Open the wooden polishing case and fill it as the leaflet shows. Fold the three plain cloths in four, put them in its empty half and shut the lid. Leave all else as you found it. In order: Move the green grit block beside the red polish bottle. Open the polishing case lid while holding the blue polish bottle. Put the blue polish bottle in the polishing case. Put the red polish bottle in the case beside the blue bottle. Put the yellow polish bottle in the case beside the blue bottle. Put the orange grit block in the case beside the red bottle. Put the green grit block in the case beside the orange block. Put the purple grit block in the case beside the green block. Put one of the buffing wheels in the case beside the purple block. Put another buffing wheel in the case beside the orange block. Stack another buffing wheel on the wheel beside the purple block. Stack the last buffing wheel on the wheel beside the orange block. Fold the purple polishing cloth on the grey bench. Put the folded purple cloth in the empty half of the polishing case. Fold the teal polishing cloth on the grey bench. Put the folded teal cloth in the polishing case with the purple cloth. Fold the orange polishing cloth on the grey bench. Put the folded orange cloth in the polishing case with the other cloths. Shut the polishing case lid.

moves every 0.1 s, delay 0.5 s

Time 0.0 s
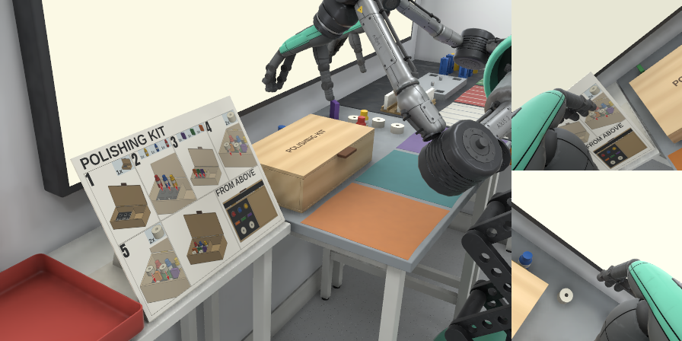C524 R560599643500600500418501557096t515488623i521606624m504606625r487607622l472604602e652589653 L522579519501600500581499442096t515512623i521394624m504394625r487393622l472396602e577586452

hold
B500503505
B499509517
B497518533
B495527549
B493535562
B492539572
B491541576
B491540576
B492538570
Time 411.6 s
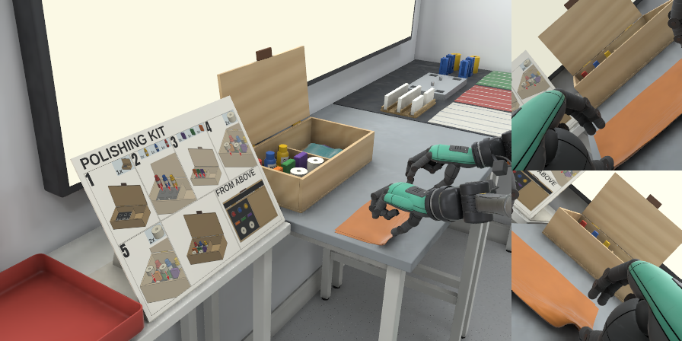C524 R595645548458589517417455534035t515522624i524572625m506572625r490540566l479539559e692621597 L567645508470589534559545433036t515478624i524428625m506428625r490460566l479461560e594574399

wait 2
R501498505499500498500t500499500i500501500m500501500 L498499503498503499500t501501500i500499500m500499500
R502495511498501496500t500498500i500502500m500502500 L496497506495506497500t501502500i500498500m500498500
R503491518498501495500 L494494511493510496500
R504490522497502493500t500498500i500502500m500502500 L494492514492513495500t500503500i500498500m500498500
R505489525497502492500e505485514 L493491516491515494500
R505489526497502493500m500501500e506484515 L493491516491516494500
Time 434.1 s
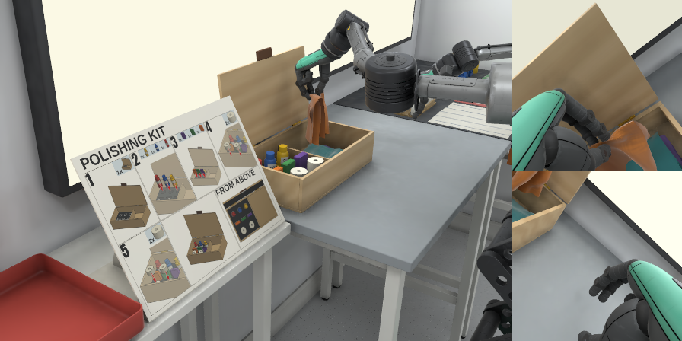C524 R606632641485598509415483549045t515517624i524577625m506577625r490540566l479539559e719582639 L536611613504600498582496442000t517464624i524450625m506451624r490457556l478459551e564572516

hold
hold
L500500500
hold
hold
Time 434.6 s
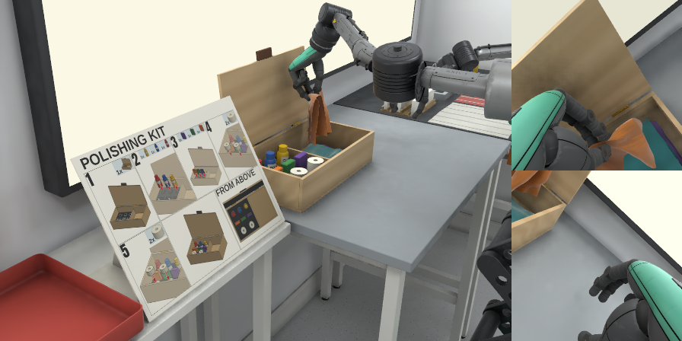C524 R606632641485598509415483549045t515517624i524577625m506577625r490540566l479539559e719582639 L536611613517598488580479443000t517464624i524450625m506451624r490457556l478459551e567570522

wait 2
L502501499
L503502498
L505504496
L507506495
L508507494
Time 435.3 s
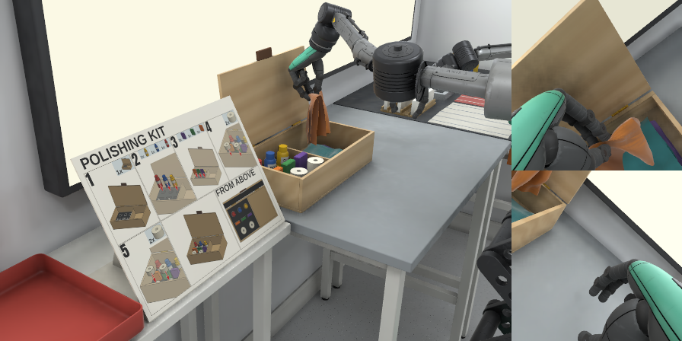C524 R606632641485598509415483549045t515517624i524577625m506577625r490540566l479539559e719582639 L536611613517598488580479443000t517464624i524450625m506451624r490457556l478459551e567570522

L508506494
L509504493
L510502493e494500490
L511501492
L511500492
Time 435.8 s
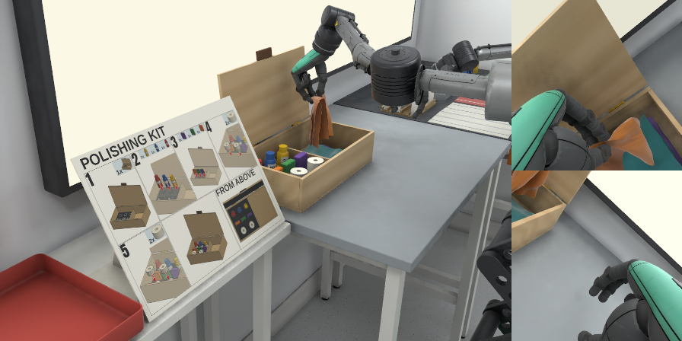C524 R606632641485598509415483549045t515517624i524577625m506577625r490540566l479539559e719582639 L539614611517598488580479443000t517464624i524450625m506451624r490457556l478459551e566572519

L512500492
L511500492
L511501493
L509501494
L509501494
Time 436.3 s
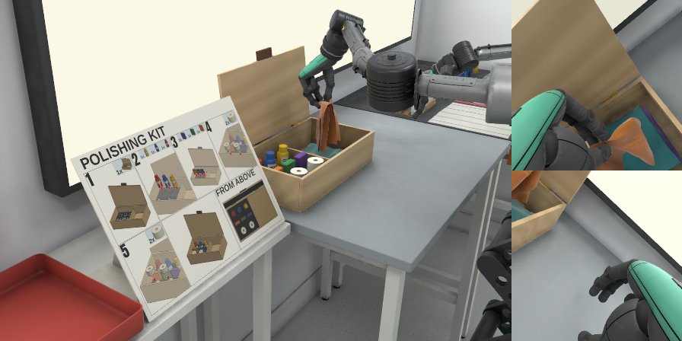C524 R606632641485598509415483549045t515517624i524577625m506577625r490540566l479539559e719582639 L543615608517598488580480443000t517464624i524450625m506451624r490457556l478459551e563573514

L509500494
L509500494
L508501494
L506501495
L505501497
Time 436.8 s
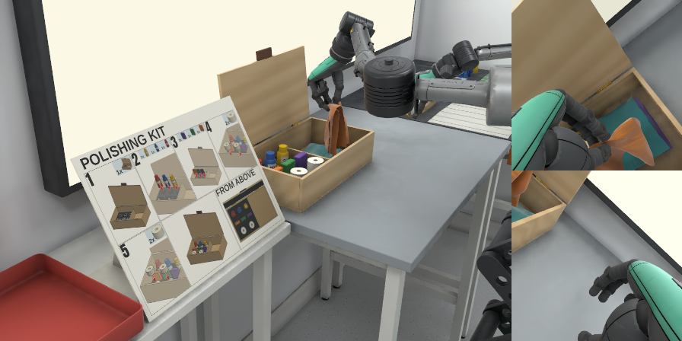C524 R606632641485598509415483549045t515517624i524577625m506577625r490540566l479539559e719582639 L548616604517598488580479443000t517464624i524450625m506451624r490457556l478459551e561575511

hold
hold
L500499499
hold
hold
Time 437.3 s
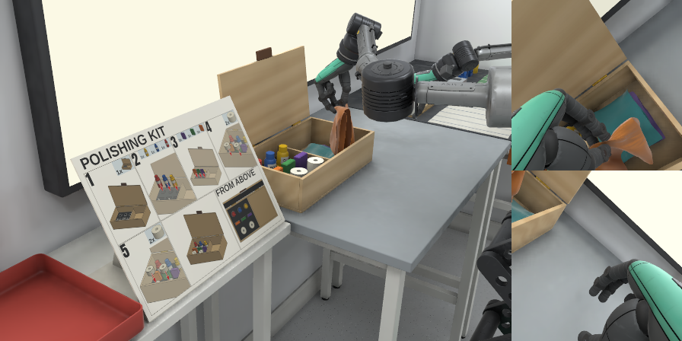C524 R606632641485598509415483549045t515517624i524577625m506577625r490540566l479539559e719582639 L552616602517598488580479443000t517464624i524450625m506451624r490457556l478459551e560576508

hold
hold
hold
L502500499
L504500498
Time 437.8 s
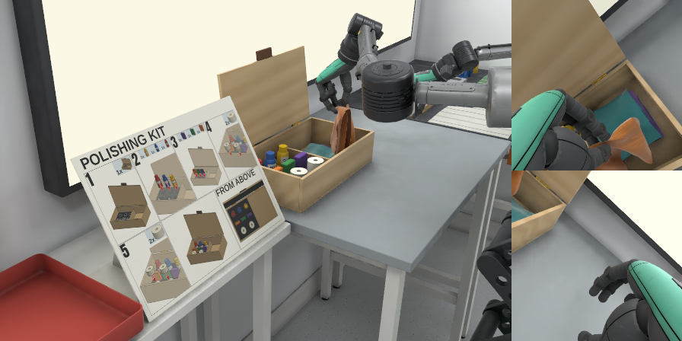C524 R606632641485598509415483549045t515517624i524577625m506577625r490540566l479539559e719582639 L552616601517598488580479443000t517464624i524450625m506451624r490457556l478459551e560576508

L506500496
L507500495
L508500494
L508500494
L508500494
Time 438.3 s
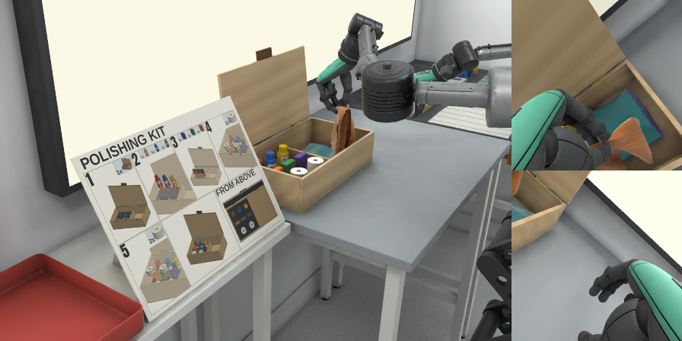C524 R606632641485598509415483549045t515517624i524577625m506577625r490540566l479539559e719582639 L553616601517598488580479443000t517464624i524450625m506451624r490457556l478459551e560576508

L508501494
L507502495
L506503497e499499497
L504506498e499499498
L502508499
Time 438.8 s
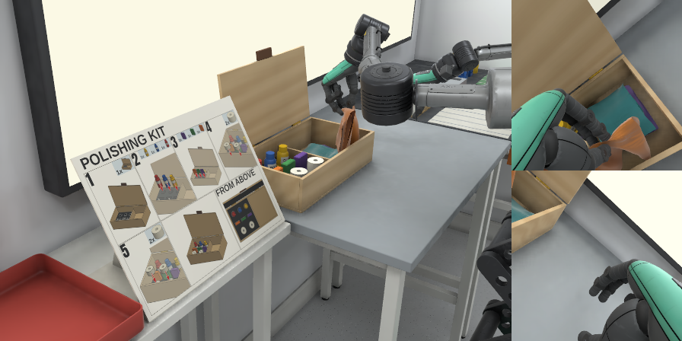C524 R606632641485598509415483549045t515517624i524577625m506577625r490540566l479539559e719582639 L557616598517598488580479443000t517464624i524450625m506451624r490457556l478459551e559577505

L500509499
L500508500
L500507500
L500505500
hold
